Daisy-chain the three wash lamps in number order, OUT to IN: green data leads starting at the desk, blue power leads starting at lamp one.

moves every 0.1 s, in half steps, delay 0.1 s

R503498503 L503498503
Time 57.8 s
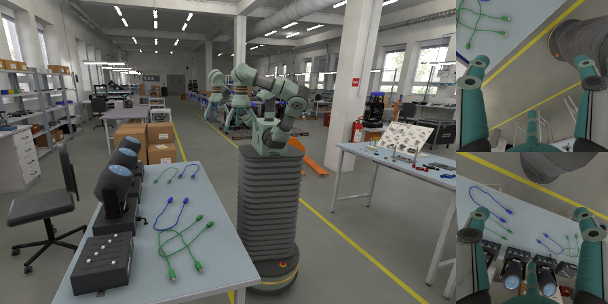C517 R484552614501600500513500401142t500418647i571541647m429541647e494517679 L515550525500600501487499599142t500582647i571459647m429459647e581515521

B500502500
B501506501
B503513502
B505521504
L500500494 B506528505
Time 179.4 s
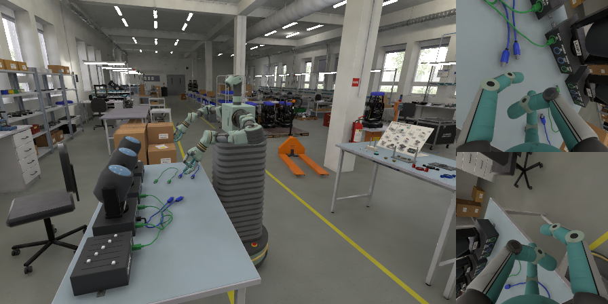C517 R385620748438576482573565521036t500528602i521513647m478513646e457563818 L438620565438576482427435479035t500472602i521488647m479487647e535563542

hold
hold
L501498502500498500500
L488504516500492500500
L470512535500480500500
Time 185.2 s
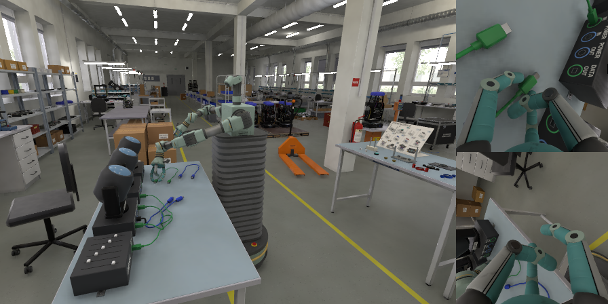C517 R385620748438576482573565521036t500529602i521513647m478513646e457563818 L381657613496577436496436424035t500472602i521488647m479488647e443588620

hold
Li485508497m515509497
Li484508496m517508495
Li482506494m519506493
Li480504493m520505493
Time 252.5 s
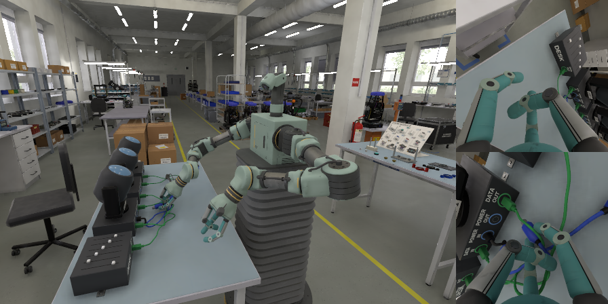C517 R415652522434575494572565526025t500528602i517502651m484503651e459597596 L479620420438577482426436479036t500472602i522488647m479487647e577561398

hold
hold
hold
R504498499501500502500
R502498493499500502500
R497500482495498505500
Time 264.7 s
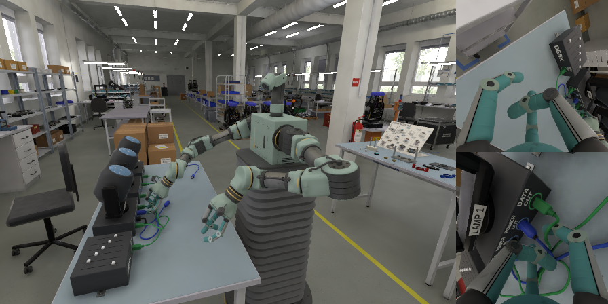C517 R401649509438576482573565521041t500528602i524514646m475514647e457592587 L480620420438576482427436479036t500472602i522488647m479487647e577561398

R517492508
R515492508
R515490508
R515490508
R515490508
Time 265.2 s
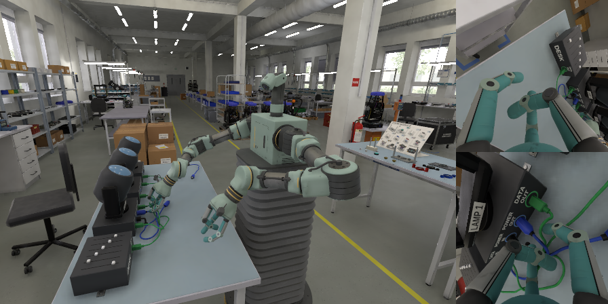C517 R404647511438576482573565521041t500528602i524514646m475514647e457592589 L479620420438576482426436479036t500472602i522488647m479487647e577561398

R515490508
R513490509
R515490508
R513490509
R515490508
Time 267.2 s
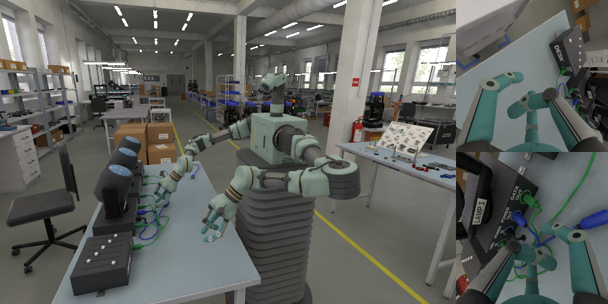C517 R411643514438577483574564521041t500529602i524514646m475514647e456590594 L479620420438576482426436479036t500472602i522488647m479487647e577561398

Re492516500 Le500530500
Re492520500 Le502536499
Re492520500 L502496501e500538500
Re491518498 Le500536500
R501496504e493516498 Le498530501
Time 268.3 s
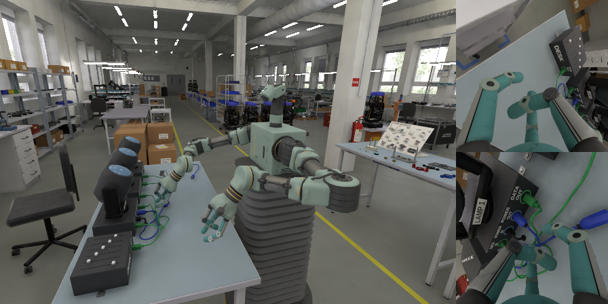C517 R411643514438577483574564521041t500529602i524514646m475514647e454595594 L479620420438576482427436479036t500472602i522488647m479487647e579571398

hold
hold
R503498503500510500500
R506498507500522500500
R509498510499540498500
R509496512499556496500
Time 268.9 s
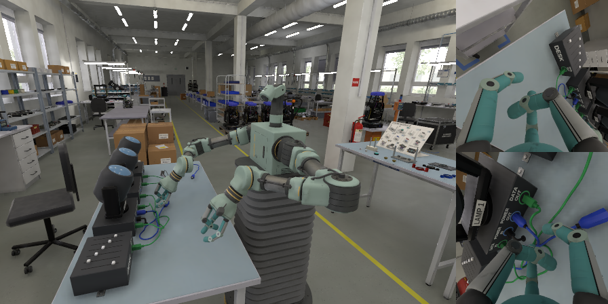C517 R411643515437577487575564517041t500528602i524514646m475514647e454595592 L479620420438576482426436479036t500472602i522488647m479487647e579571398

R512496513498566494500
R512496515498572494500
R511494518498574494500
R511494518498576494500
R511494518498576494500
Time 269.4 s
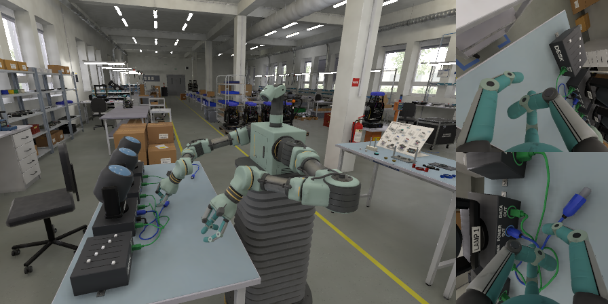C517 R413643519442579518576561476041t500528602i524514646m475514647e454593578 L479620420438577482426436479036t500472602i522488647m479487647e579571398

R511496518496574495500
R509494518496574495500
R509496518495574495500
R509494518495576495500
R510496520495574495500
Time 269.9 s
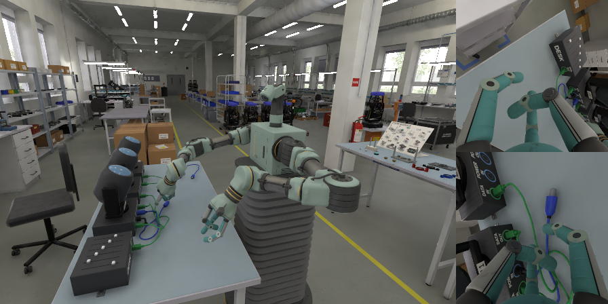C517 R415643522459582540559557443041t500529602i524514646m475514647e456587566 L479620420438576482426436479036t500472602i522488647m479487647e579571398

R510496520495574497500
R510496520493574498500
R510496520493570498500
R507494519494564500500
R507496517496550499500
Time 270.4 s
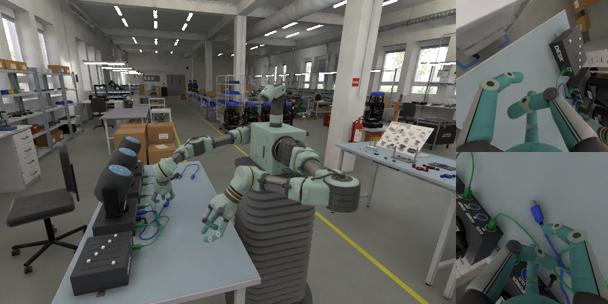C517 R417643526485584551524554419041t500529602i524514646m475514647e459583557 L479620420438576482426436479036t500472602i522488647m479487647e579571398

R506496513496536501500
R507496509498520501500
hold
hold
hold
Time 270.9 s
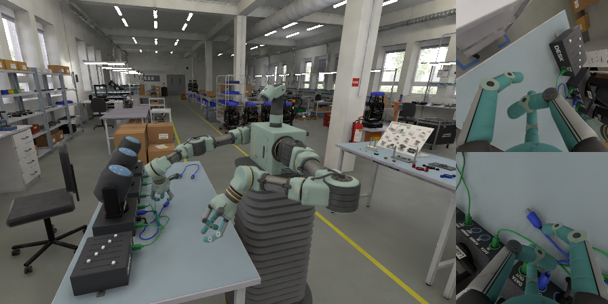C517 R418643527495585552507552415041t500528602i524514646m475514647e460582555 L479620420438576482426436479036t500472602i522488647m479487647e579571398

hold
hold
hold
R504496507
hold
hold
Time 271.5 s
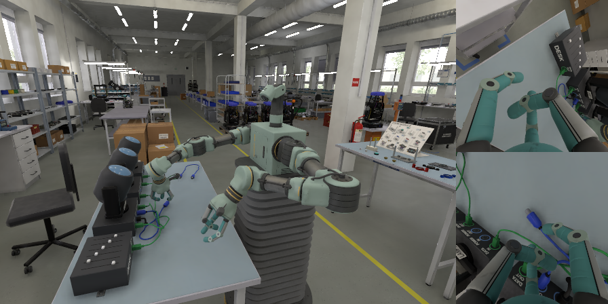C517 R418643527495585552507552415041t500529602i524514646m475514647e459582555 L479620420438576482426436479036t500472602i522488647m479487647e579571398

hold
hold
R505508509
R503520518
R502538531
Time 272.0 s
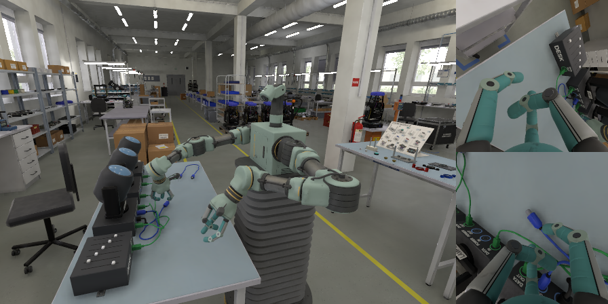C517 R418643528495585552507552415041t500529602i524514646m475514647e459583556 L479620420438576482426436479036t500472602i522488647m479487647e579571398

R502550539
R503554541499500498500
R501550535
R501538527
R501526518
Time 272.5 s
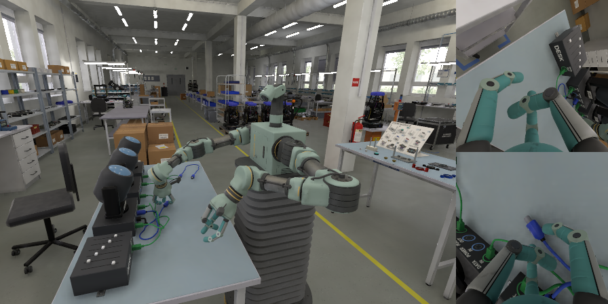C517 R418653534496585552507552415041t500529602i524514646m475514647e458589562 L479620420438576482426436479036t500472602i522488647m479487647e579571398

hold
hold
hold
hold
hold
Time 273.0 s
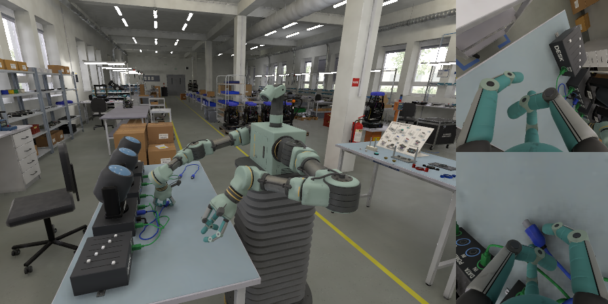C517 R417656536496585552507552415041t500528602i524514646m475514647e458591563 L479620420438576482427436479036t500472602i522488647m479487647e579571398

hold
Ri489493502m511494502
hold
Ri489493501m513493500
Ri486492498m513492497
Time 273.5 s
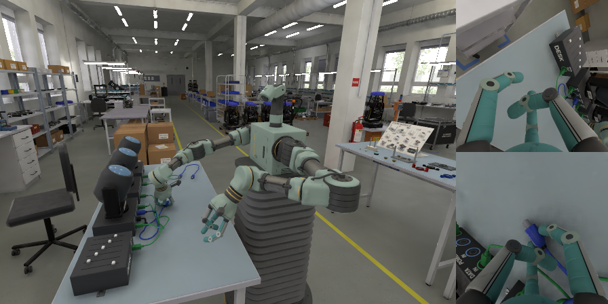C517 R417656536496585552507552415030t500529602i518509649m482510650e458591563 L479620420438576482426436479036t500472602i522488647m479487647e579571398

Ri483492496m518491494
Ri481494495m518492494
Ri479496493
Rm518496494
hold
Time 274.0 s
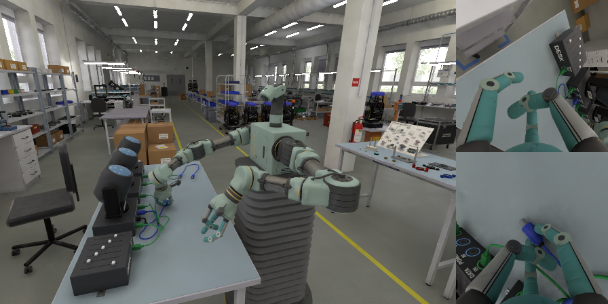C517 R417656536496585552507552415026t500529602i515504651m482505651e458591563 L479620420438576482426436479036t500472602i522488647m479487647e579571398

Ri481499493m519496493
hold
hold
hold
hold
R504488513
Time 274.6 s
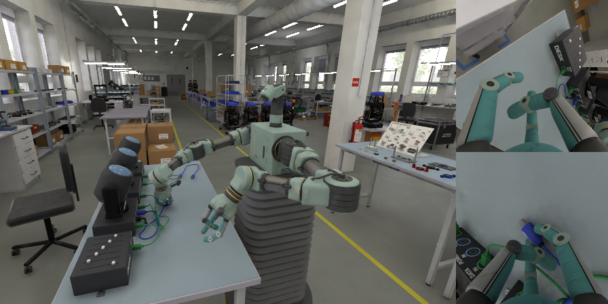C517 R417656536496585552507552415026t500529602i515504651m482505651e458591563 L479620420438576482426436479036t500472602i522488647m479487647e579571398

R501478525
R496462547500496500500
R495454564500492500500
R492458583500486500500
R489466594500480500500
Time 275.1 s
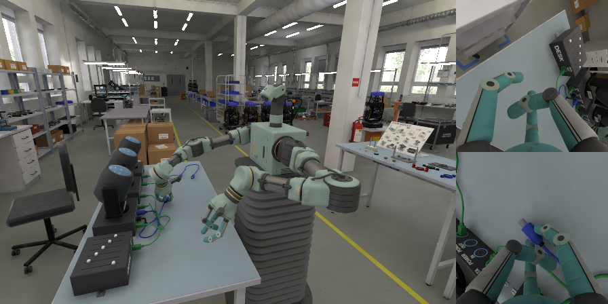C517 R417651542494585552509552415026t500528602i515504651m482506651e454586575 L479620420438576482426436479036t500472602i522488647m479487647e579571398

R486480601500472500500
R484486600500466500500
R485492595502460499500
R485494587502458499500
R485496575502454499500
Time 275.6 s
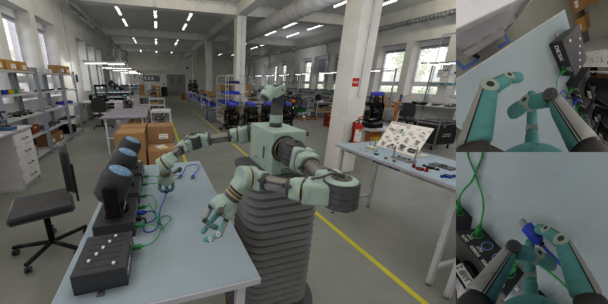C517 R413648561483585550527552419026t500529602i515504651m482506651e452586598 L479620420438576482427436479036t500472602i522488647m479487647e579571398

R486498564500454500500e516536587
R488498553501452502500
R490498546501452502500
R490496540501454502500
R491496536500458500500
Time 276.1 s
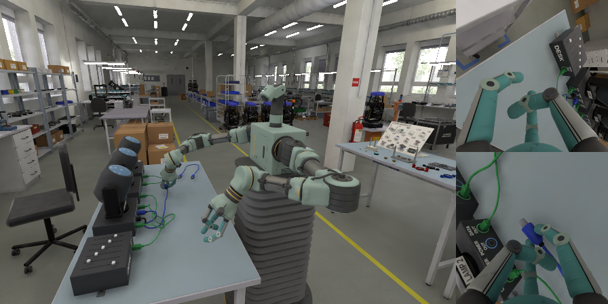C517 R409648573466585541554553434026t500529602i515505651m482505651e455592615 L479620420438576482426436479036t500472602i522488647m479487647e579571398

R493496529500468500500
R495496520500478500500
R497498513
R500498506500494500500
hold
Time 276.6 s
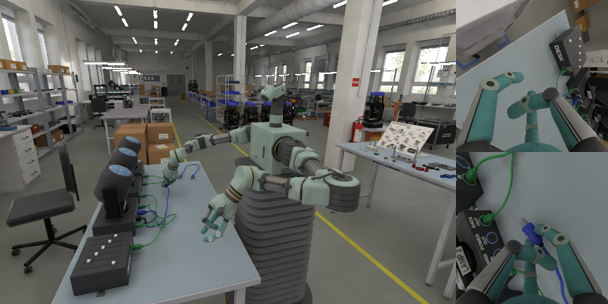C517 R408647577461585535563553443026t500528602i515505651m482505651e458594621 L479620420438576482427436479036t500472602i522488647m479487647e579571398

hold
hold
hold
hold
hold
R501498502
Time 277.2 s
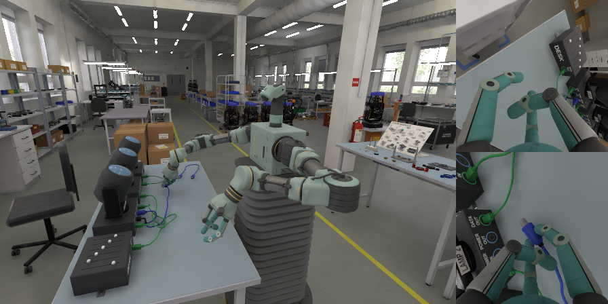C517 R408648577460585535564553444026t500528602i515505651m482505651e458594621 L479620420438576482426436479036t500472602i522488647m479487647e579571398

R500498500
hold
hold
hold
hold
R502498501498492501500
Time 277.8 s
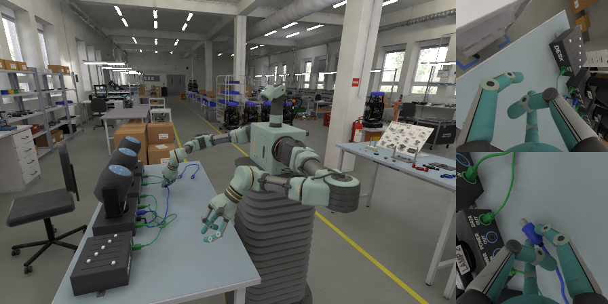C517 R408648577460585535564553444026t500529602i515505651m482505651e458594621 L479620420438576482426436479036t500472602i522488647m479487647e579571398

R502498499500482500500
R500498500500466500500
R499496498501452502500
R497496497501444502500
R496496495501440502500
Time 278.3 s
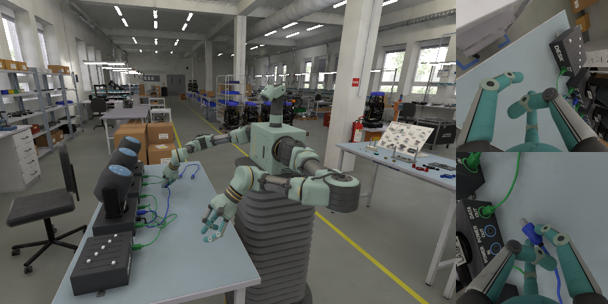C517 R407648576454585527573553457026t500529602i515505651m482505651e460596626 L479620420438576482426436479036t500472602i522488647m479487647e579571398

R495496495501438502500
R494498493501436502500
R492498494501436502500
R488498493501436502500
R481498491501438502500
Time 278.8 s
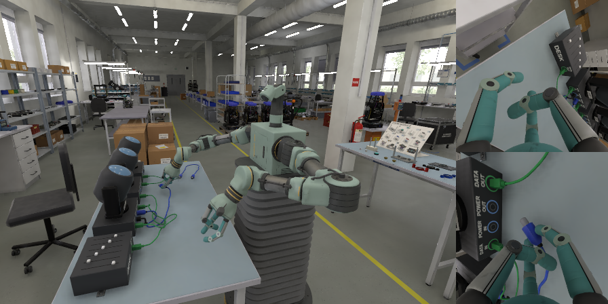C517 R406648573447584506584554491026t500529602i514507651m481503651e465598636 L479620420438576482426436479036t500472602i522488647m479487647e579571398

R473498487501436502500
R462502481502436499500
R448504477502438499500
R434508472502446499500
R426510473500458500500
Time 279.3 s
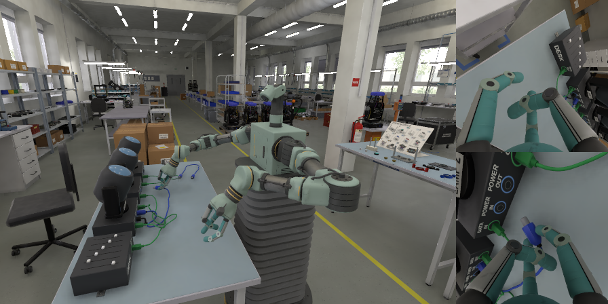C517 R398649569449585484580553527026t500528602i514507651m481502651e466598637 L479620420438576482426436479036t500472602i522488647m479487647e579571398

R435510476501474502500
R452508484501486502500
R473504493
hold
hold
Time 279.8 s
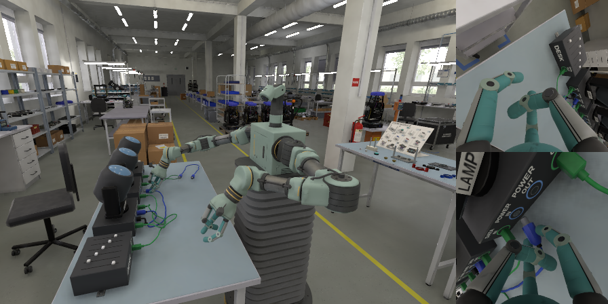C517 R387651565452585476575553539026t500529602i514507651m481502651e463599631 L479620420438577482426436479036t500472602i522488647m479487647e579571398

hold
hold
hold
R502498499504492501500
R500498500511484501500
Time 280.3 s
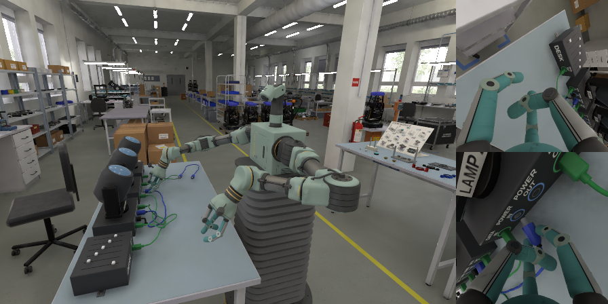C517 R387651565452585477574553541026t500529602i514507651m481502651e463599631 L479620420438576482426436479036t500472602i522488647m479487647e579571398

R500496500515478502500
R498496501517476502500
R499498498517476502500
R499498498515476502500
R500498500511482501500
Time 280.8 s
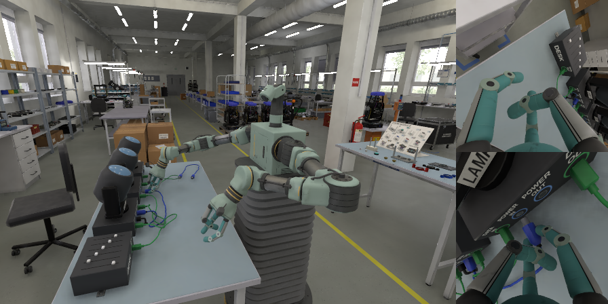C517 R386651564455587479565548558026t500529602i514508651m481501651e461597629 L479620420438576482426436479036t500472602i522488647m479487647e579571398

hold
hold
hold
hold
R498496501501500504500
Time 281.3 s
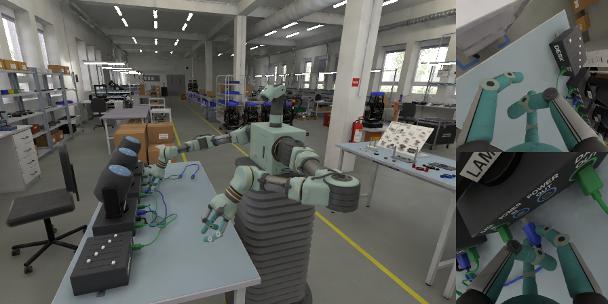C517 R386651564456587479564547561026t500528602i514508652m481501651e461597628 L479620420438576482426436479036t500472602i522488647m479487647e579571398

R493496498502502508500
R491496496
R491496498
R491496498501500502500
R491496498
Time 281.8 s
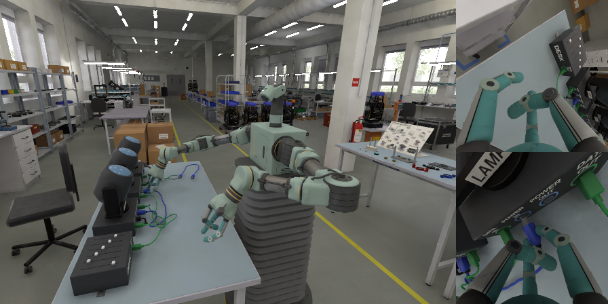C517 R384651564453586480563549561026t500529602i514508652m481501651e461597627 L479620420438576482426436479036t500472602i522488647m479487647e579571398

R491496498
R489496499
R489496499
R487494497
R487494497
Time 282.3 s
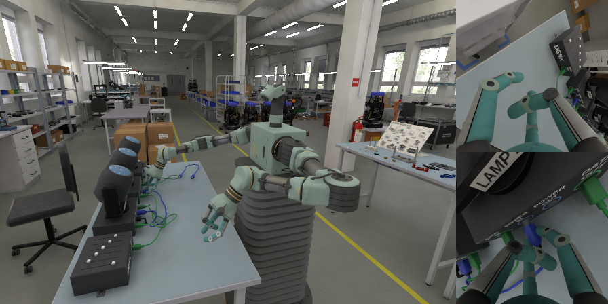C517 R382651563453586480562549561027t500529602i513510651m480502651e460597625 L480620420438576482427436479036t500472602i522488647m479487647e579571398

R485494498
hold
hold
R494498502501500502500
R494498502
hold
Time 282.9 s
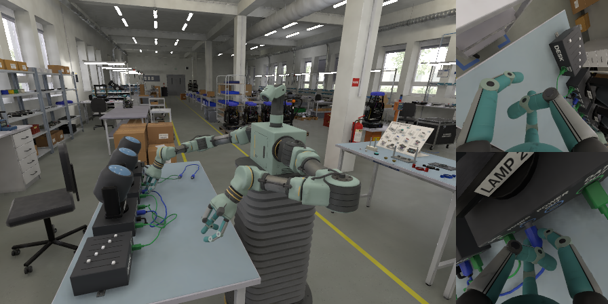C517 R381650563453586480562548561028t500529602i511514651m480502651e459597623 L480620420438576482427436479036t500472602i522488647m479487647e579571398

hold
R497498503503500503500
R499498502505500505500
R499498502509500504500
R497498503509500504500
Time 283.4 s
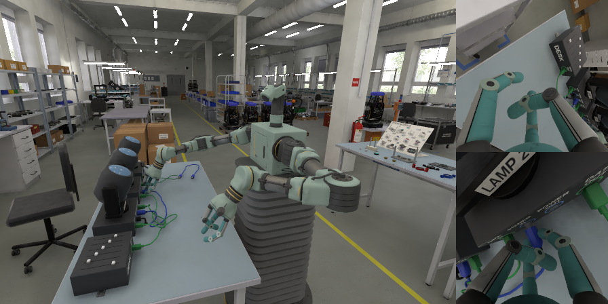C517 R381651563452586482562547563028t500528602i511514651m480502651e459597623 L480620420438576482427436479036t500472602i522488647m479487647e579571398

R494496502
R492496502505500503500
R488496501
hold
R488498501
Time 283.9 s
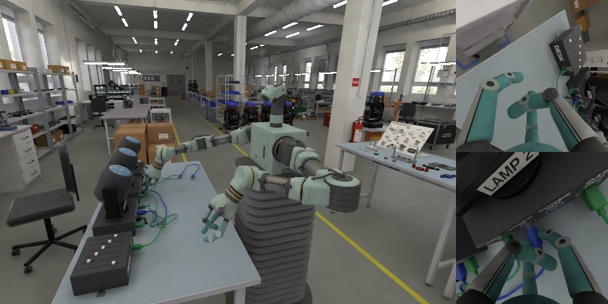C517 R380650562451586485561546564028t500529602i510514651m480501651e458596621 L480620420438576482427436479036t500472602i522488647m479487647e579571398

hold
hold
hold
hold
hold
Ri513505500m492508500
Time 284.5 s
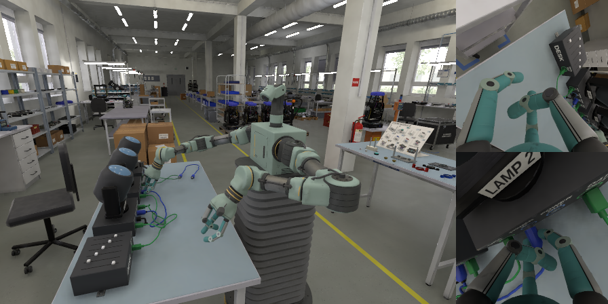C517 R380651562451586485561546565028t500529602i510515651m480501651e458596621 L480620420438576482427436479036t500472602i522488647m479487647e579571398

Ri513504499m491510499
Ri513503499m491511499
R501498504500502500500i508503500m491511498
Ri500501501m495507499
Ri496500501m500501501
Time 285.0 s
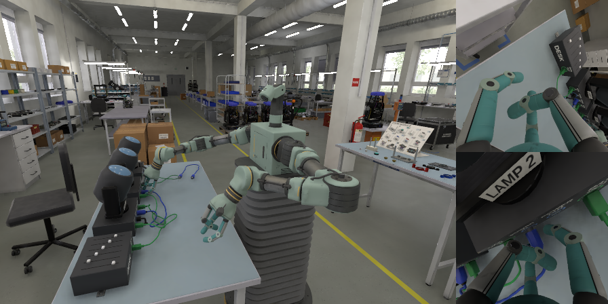C517 R379651562451586486562546564045t500529602i523519651m469513649e458596621 L479620420438577482426436479036t500472602i522488647m479487647e579571398

Rm508492502
Rm507492502
Rm509489501
Rm511488499
Ri499500500m513489497
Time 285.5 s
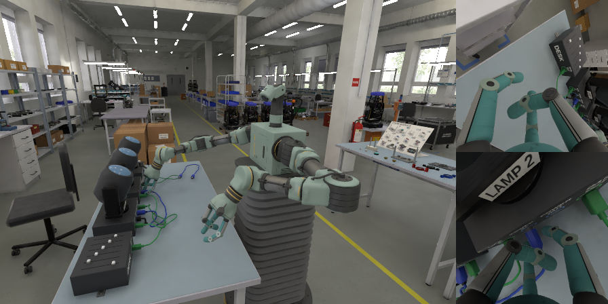C517 R379651562451586486562546564036t500528602i519518651m477501652e458596621 L479620420438576482426436479036t500472602i522488647m479487647e579571398

Rm512494497
Rm507502497
Rm499512499
R504498505496504501500m496518499
R510500508490512503500m496520499
